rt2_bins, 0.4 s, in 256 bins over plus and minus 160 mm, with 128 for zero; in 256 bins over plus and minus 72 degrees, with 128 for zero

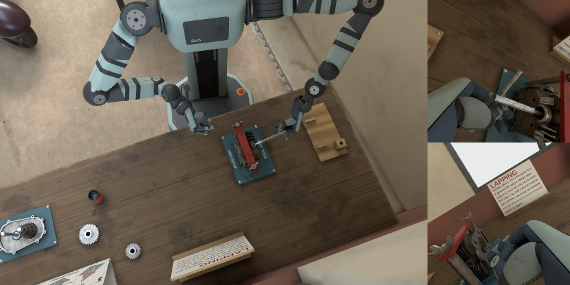R 377 -14 101, 28 95 -17, 96 -29 -1, 0, tips 17 37 67, 15 40 104, 5 37 62, -8 34 55. L 429 200 114, 17 -95 -28, -57 -32 75, 0, tips 12 -52 97, 18 -35 102, 4 -24 94, -9 -37 46. Base. Camera 834 -46 1335, -31 2 -95, 13 99 -2

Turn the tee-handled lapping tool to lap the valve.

0 128 128 128 128 128 128 255 128 128 128 128 128 128 128 128 128 128 128 128 139 132 124 156 58 96 255 128 128 128 128 128 128 128 128 128 128 128 128 128 128 128
